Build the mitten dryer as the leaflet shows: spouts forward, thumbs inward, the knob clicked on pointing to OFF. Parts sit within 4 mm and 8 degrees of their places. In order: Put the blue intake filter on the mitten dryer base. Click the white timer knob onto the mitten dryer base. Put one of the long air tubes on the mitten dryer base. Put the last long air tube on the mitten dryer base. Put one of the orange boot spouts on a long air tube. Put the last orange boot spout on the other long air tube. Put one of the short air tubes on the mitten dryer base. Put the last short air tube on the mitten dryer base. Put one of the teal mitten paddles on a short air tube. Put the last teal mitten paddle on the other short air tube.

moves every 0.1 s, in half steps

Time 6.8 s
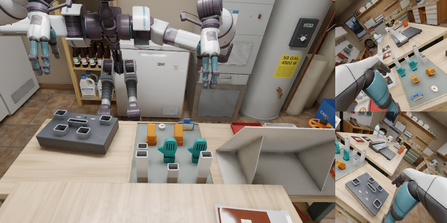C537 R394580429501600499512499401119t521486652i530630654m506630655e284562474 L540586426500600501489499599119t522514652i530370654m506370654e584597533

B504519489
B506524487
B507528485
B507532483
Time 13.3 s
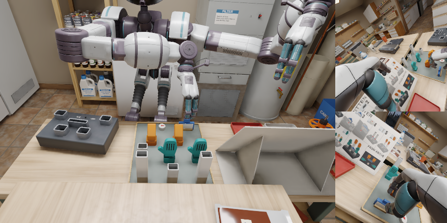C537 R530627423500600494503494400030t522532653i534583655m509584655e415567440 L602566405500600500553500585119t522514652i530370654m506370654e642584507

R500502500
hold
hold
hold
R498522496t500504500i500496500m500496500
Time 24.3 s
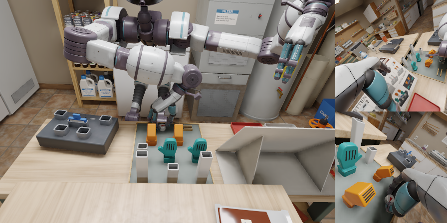C537 R503645421501600500403501476021t522537653i533578654m509579654e421567440 L602566405500600500553500585119t522514652i530370654m506370654e642584507

R500494500t503530489i498485495
R500484500t503530489i498484495m500484494
R496464500e498460506
R486444498e496418514 Le500500500
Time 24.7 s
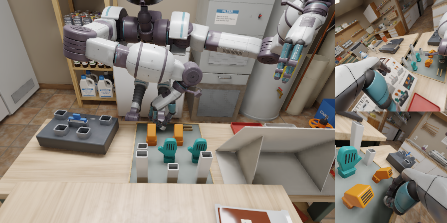C537 R503641421501600500403501476000t523556647i532568652m509568650e421564440 L602566405500600500553500585119t522514652i530370654m506370654e642584508

R468424496500502500500t501510497i499492498m499493498e488374526
R446418498500504500500t501507498i499493498m500496499e466366536
R426422496500504500500t499484507i501506503m501508505e444388538
R442456500i501506502
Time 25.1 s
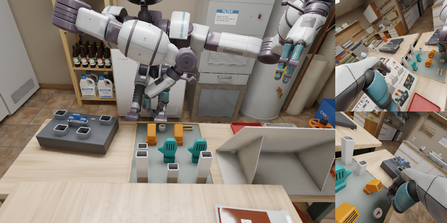C537 R493626420501600499402501478000t523555648i533569653m509567651e415539446 L602566405500600500553500585119t522514652i530370654m506370654e642584508

R472486500502502500500
R498500498
hold
L502500500
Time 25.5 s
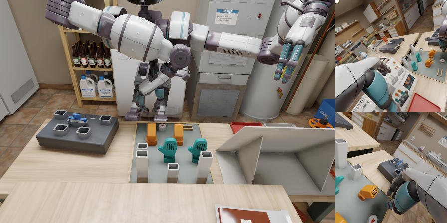C537 R490624420501600500402501479011t522542653i534574654m509574655e411538447 L602567405500600500553500585119t522514652i530370654m506370654e642584507

hold
hold
hold
hold
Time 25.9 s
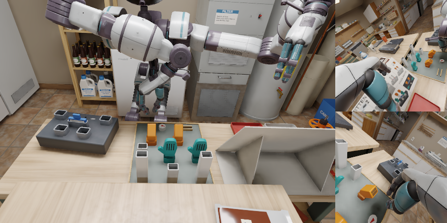C537 R490624420501600500402501479012t522542653i534574654m509574655e412538447 L602566405500600500553500585119t522514652i530370654m506370654e642584507

R510502500500502500500t500498500i500502500m500502500e512492502
R522506500500506500500t500495500i500505500m500506500e530488502
R540526500500510500500t500492500i500509500m500509500e552506494
R554548500500514500500t500490500i500510500m500510500e558552478
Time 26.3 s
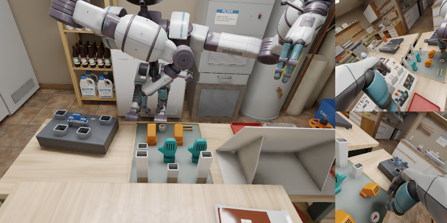C537 R494626420501600500402501483021t521537653i534579654m509579655e417537447 L602566405500600500553500585119t522514652i530370654m506370654e641584507

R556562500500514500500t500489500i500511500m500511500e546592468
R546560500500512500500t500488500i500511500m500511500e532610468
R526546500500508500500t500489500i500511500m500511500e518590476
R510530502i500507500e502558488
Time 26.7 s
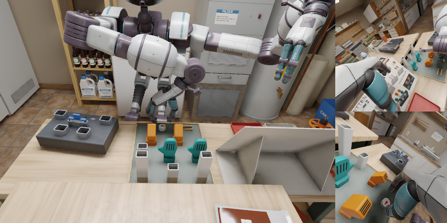C537 R503637420501600501400501491049t521523653i534593654m509593655e425556441 L602567405500600500553500585119t522514652i530370654m506370654e641585507

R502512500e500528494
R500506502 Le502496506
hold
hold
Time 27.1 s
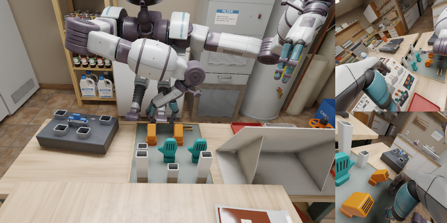C537 R503639420501600500400501491056t521520653i534596654m509597655e424558441 L602566405500600500553500585119t522514652i530370654m506370654e642584507

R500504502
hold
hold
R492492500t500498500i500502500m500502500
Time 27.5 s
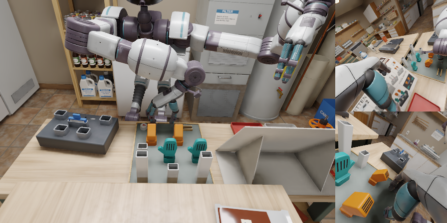C537 R503639420501600500400501491056t521520653i534596654m509597655e425559441 L602566405500600500553500585119t522514652i530370654m506370654e642584507

R478484500t500494500i500506500m500505500
R450482500t500494500i500506500m500506500e460456510
R426488500e448424520
R418494500e446426522
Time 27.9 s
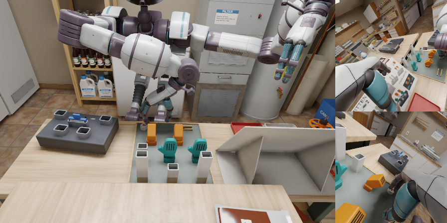C537 R495636420501600500400501491067t521514653i534602654m509602655e417551443 L602566405500600500553500585119t522514652i530370654m506370654e642584507

R426502500e444460516
R454510498e464486508
R478518500e486506500
R498514500
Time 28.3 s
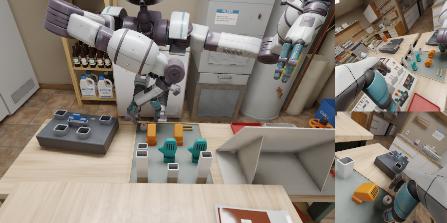C537 R484638420502600500400502491068t521514653i534602654m509603655e409546445 L602566405500600500553500585119t522514652i530370654m506370654e642584507

hold
hold
R500500500
hold
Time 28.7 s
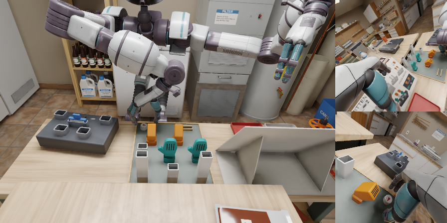C537 R484639420501600500400501491068t521514653i534602654m509603655e410546445 L602566405500600500553500585119t522514652i530370654m506370654e642584507

hold
hold
R492504502t500505500i500496500m500496500
R486510504t500509500i500493500m500493500
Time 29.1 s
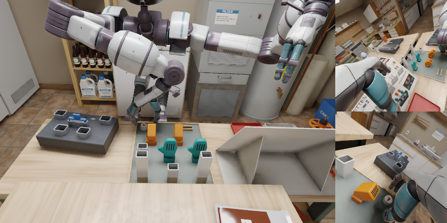C537 R483640421501600500400501491064t521516653i534600654m509601655e409547445 L602566405500600500553500585119t522514652i530370654m506370654e642584507

R486520502500498500500t500511500i500490500m500490500
R494528500t500511500i500489500m500489500
R498528500t500510500i500489500m500489500
R500522500t500510500i500489500m500489500
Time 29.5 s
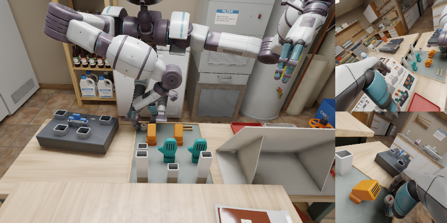C537 R482645421501600500400501490037t521529654i534587654m509587655e408549444 L602566405500600500553500585119t522514652i530370654m506370654e642584507

R500510500t500510500i500489500m500489500
R500504500t500510500i500489500m500489500
Rt500504500i500495500m500494500
Rt501506498i499498499m499497498
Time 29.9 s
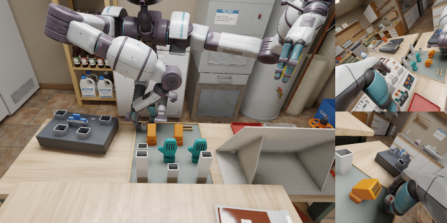C537 R482645421501600500400501490024t521534654i534578655m510579656e408550444 L602566405500600500553500585119t522514652i530370654m506370654e642584507

Rt502519493i498493497m499492495
Rt503529490i498488496m499487494
Rt503530489i498486495m499486494
R500494500t503531489i498485495m499485494
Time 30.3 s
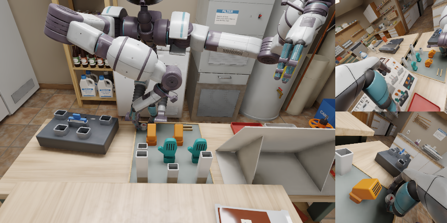C537 R482646421501600500400501490020t521537653i534578654m509579654e408550444 L602566405500600500553500585119t522514652i530370654m506370654e642584507

R500482500t504532488i497484494m499483493
R492462504
R478442510500498500500
R454432520500496500500e450446526
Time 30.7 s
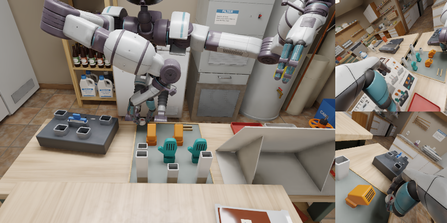C537 R479637422501600500401501489020t521537653i533578654m509579654e405546445 L602566405500600500553500585119t522514652i530370654m506370654e642584507

R430432530500496500500e428444534
R412442534500496502500e418434544
R400454530502494502500e416428554
R394466520502494502500e412442556
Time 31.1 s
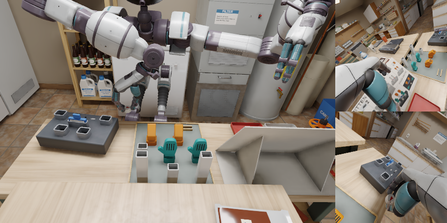C537 R461626428501600500401501485020t521537653i533578654m509579654e390533454 L602566405500600500553500585119t522514652i530370654m506370654e642584508

R388472508502494502500e398468556
R386480494502494500500e396490554
R388484480502494500500e400498554
R392490470502494502500e412504550
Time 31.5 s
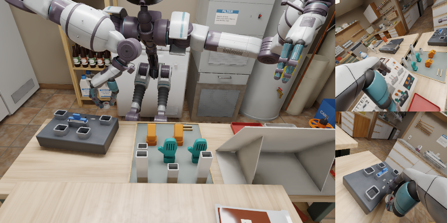C537 R439622426501600501402501481020t521537653i533578654m509579654e369529465 L602566405500600500553500585119t522514652i530370654m506370654e642584508

R398494462500494502500e420514546
R410506460500496502500e428532534
R426516464500496502500
R450524474
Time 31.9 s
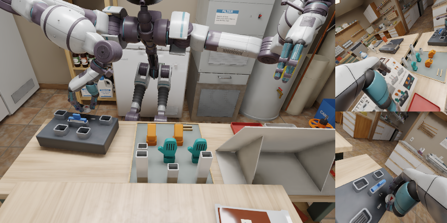C537 R422623419500600501403501478020t521537653i533578654m509579654e354534473 L602566405500600500553500585119t522514652i530370654m506370654e642584508

R476522488
R494518496
R500512500
R500508500
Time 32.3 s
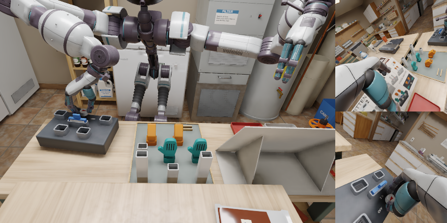C537 R420627418500600501403500478020t521537653i533578654m509579654e352536473 L602566405500600500553500585119t522514652i530370654m506370654e642584508

R500504500
hold
hold
hold
R504504500498502502500
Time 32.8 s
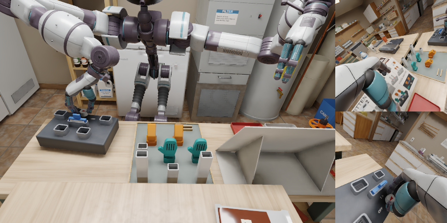C537 R420627418500600501403500478020t521537653i533578654m509579654e352536473 L602566405500600500553500585119t522514652i530370654m506370654e642584508

R506508502496502504500
R506510502496502504500
R502508500
R500510500
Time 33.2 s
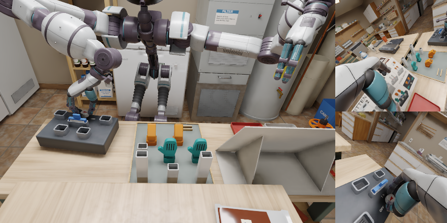C537 R421629418498600499402497479020t521537653i533578654m509579654e354537471 L602566405500600500553500585119t522514652i530370654m506370654e642584508

R500516500
R500524500
R500528500
R500528500
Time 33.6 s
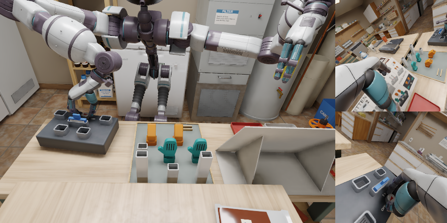C537 R420632418498600498402497479020t521537653i533578654m509579654e354539470 L602566405500600500553500585119t522514652i530370654m506370654e642584508

R500534500
R500536500
R500536500
R500538498
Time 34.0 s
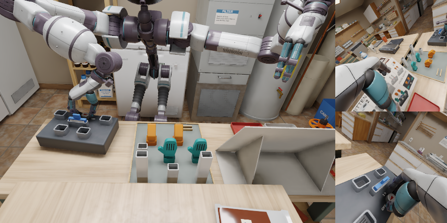C537 R421632418498600497402498479020t521538652i534579654m509580654e354540470 L602566406500600500553500585119t522514652i530370654m506370654e642584508

R500536498
R498522498e508502494
R498508498
R500500498
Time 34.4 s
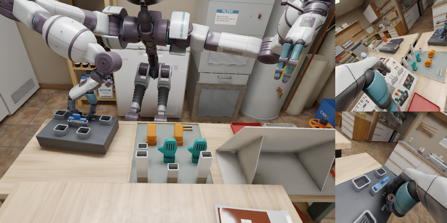C537 R421632418498600498402498479020t521538652i534579654m509579654e354539470 L602566405500600500553500585119t522514652i530370654m506370654e642584508

R500492500
R500490500
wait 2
R500494500t502516496i499492498m500491497
R500496500t500499500i500500501m500499500
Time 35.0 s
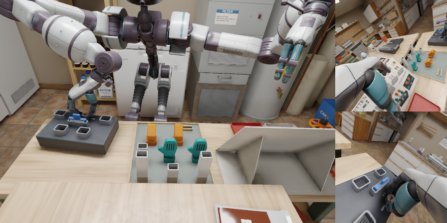C537 R420632418498600499402498479021t521537653i534579654m509579655e354538470 L602566405500600500553500585119t522514652i530370654m506370654e642584507

R500498500i500501500m500501500
R500500500
R500500500t500500499i500501499m500501499
R500496500
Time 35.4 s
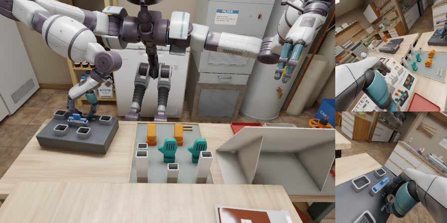C537 R420631418498600499402498479025t521535652i534581654m509581655e354538470 L602566405500600500553500585119t522514652i530370654m506370654e642584507

R500484500t500496500i500505500m500505500
R504468498t500491500i500509500m500509499
R516442492500492500500t500488501i500512501m500511500
R532422484500482500500t500488501i500512501m500510500e514456512
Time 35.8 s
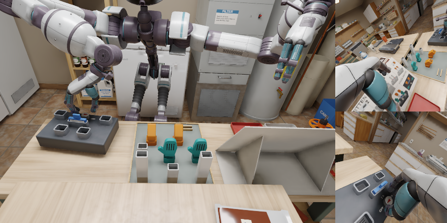C537 R422623417498600499403498476045t521525653i534591655m509591654e354536471 L602566405500600500553500585119t522514652i530370654m506370654e642584507

R558422470500468500500t500491500i500510500m500508500e528454502
R580434456502456498500t500495500i500505500e542462490
R592452444502448500500i500501500
R594466438500446498500
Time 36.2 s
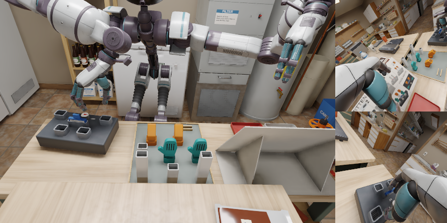C537 R438610408498600499415498447058t521519653i534598655m509598654e362528470 L602566405500600500553500585119t522514652i530370654m506370654e642584507

R594478432500446498500
R592482426500446498500e542502472
R590484420498448498500e544504472
R586484414498450496500e540510472
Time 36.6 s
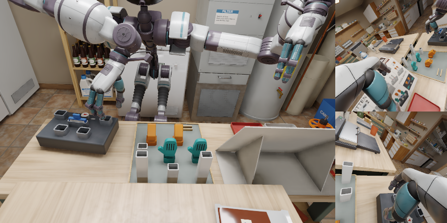C537 R457606393499600499440499420058t521518653i534598655m509598654e372528464 L602566405500600500553500585119t522514652i530370654m506370654e642584507

R580488408498452496500e538520470
R576488402498452496500e540524468
R576490400498452498500e544528466
R574492396498454498500e548534464
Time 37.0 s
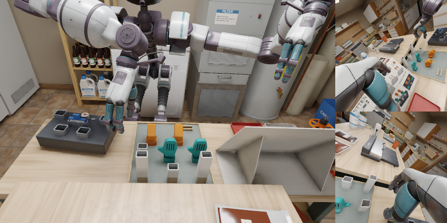C537 R473603374499600500469500405058t521518653i534598655m509598654e381531458 L602566405500600500553500585119t522514652i530370654m506370654e642584507

R570498396498456498500e550538464
R566506400498458496500
R556514412498464496500
R542526432498472498500
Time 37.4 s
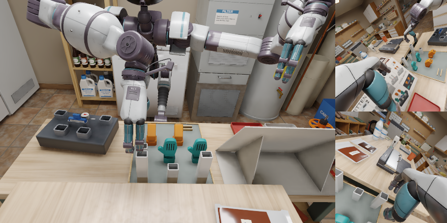C537 R485604355499600501496501400058t521519653i534598655m509598654e392540450 L602566405500600500553500585119t522514652i530370654m506370654e642584507

R524528458496484498500
R508526482
R500516496
R498510500
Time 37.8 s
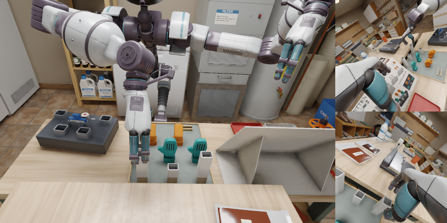C537 R487608351500600499501499400058t521519653i534598655m509598654e395544448 L602566405500600500553500585119t522514652i530370654m506370654e642584507

hold
R500504500
hold
hold
hold
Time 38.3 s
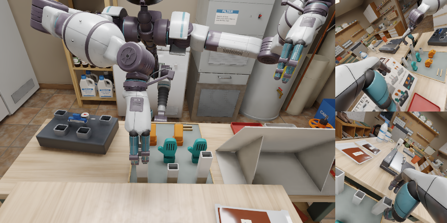C537 R487609351500600499501499400058t521519653i534598655m509598654e395545448 L602566405500600500553500585119t522514652i530370654m506370654e642584508

R500524502502498500500t500504500i500496500m500497500
R500546502502496498500t500508500i500492500m500493500
R500552502t500511500i500490500m500490500
R500532500t500511500i500489500m500489500
